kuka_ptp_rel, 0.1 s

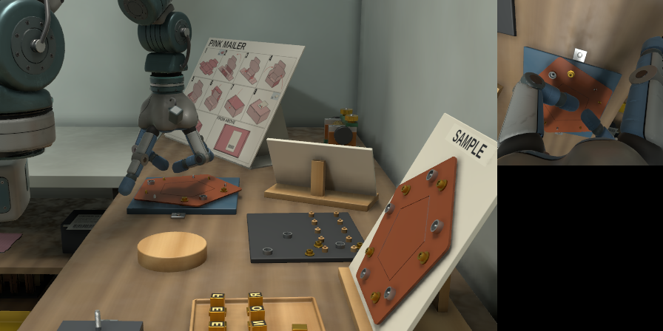R joints 59 -94 26 120 0 33 -89, 425 53 49, 1 0 -100, -56 83 0, 12, tips 0 -16 127, 123 0 139, 0 15 126, -123 0 139. Torso joints 577. Base. Camera 81 -976 358, 42 87 -26, 90 -44 0

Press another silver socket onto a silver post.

PTP_REL {A1 1.87, A2 2.05, A3 -0.40, A4 0.66, A5 -0.14, A6 -0.32, A7 -2.16}
GRIP(13.1)
SET_index({index_x 1.2, index_y 0.0, index_z -0.9})
